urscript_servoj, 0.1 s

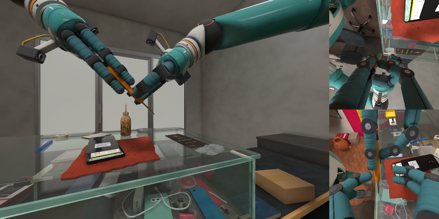R joints 115 77 -96 114 147 -42 40, 412 -58 133, 2 75 -67, 100 -4 -1, 40, tips 0 -32 129, 12 25 130, -12 25 131. L joints 110 55 -80 94 -38 61 50, 419 -34 165, -18 -67 -72, 98 -12 -13, 0, tips 0 -6 137, 12 -16 156, -12 -23 158. Torso joints 483. Base. Head -22 0. Camera 191 -34 112, 92 -38 0, -38 -92 0
servoj([2.0121, 1.3371, -1.6837, 1.9871, 2.5623, -0.7404, 0.7004]) # right
rq_move(174) # right
set_thumb([0.000, -0.032, 0.129]) # right
set_index([0.012, 0.025, 0.130]) # right
set_middle([-0.012, 0.025, 0.131]) # right
servoj([1.9260, 0.9660, -1.3922, 1.6433, -0.6547, 1.0615, 0.8753]) # left
rq_move(255) # left
set_thumb([0.000, -0.006, 0.137]) # left
set_index([0.012, -0.016, 0.156]) # left
set_middle([-0.012, -0.023, 0.158]) # left
set_torso([0.483])
set_base([0.000, 0.000, 0.0000])
set_head([-0.3912, 0.0005])

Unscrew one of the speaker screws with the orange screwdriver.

rq_move(183) # right
set_thumb([0.000, -0.028, 0.129]) # right
servoj([1.9249, 0.9656, -1.3921, 1.6420, -0.6541, 1.0623, 0.8745]) # left
set_thumb([0.000, -0.017, 0.129]) # left
set_index([0.012, -0.012, 0.155]) # left
set_middle([-0.012, -0.012, 0.156]) # left
set_base([0.000, 0.000, -0.0001])
